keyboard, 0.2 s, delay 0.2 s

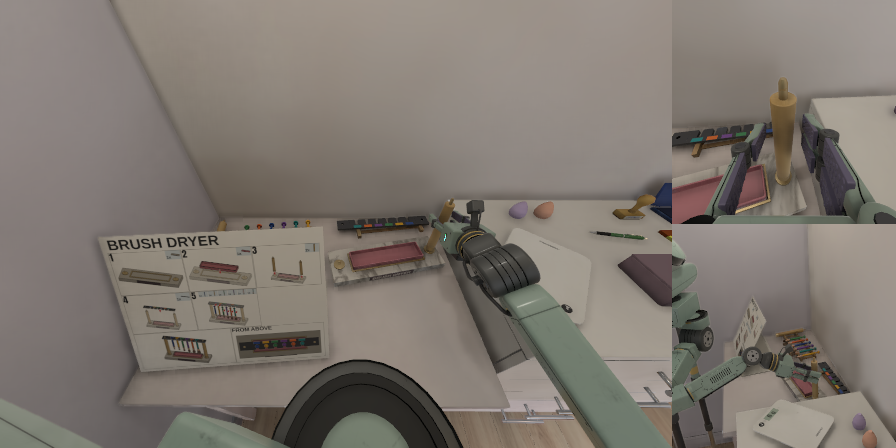R 285 408 424, 7 41 91, 100 0 -8, 45. Base. Camera 563, 0 71 71, 100 0 0

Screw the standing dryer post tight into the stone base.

> r8 w1 k10 j1
